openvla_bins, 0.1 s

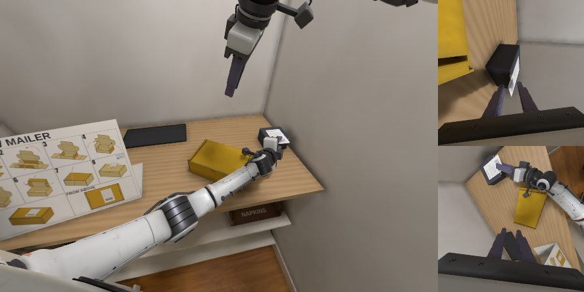R 38 -170 425, -15 42 89, -40 80 -45, 28. L 282 -16 690, 55 -31 77, -6 -94 -33, 36. Base. Head 14 41. Camera 1372, 0 -75 -66

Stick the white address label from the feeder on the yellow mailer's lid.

128 128 128 128 128 128 56 128 128 128 128 128 128 1 128 128 128 128 128
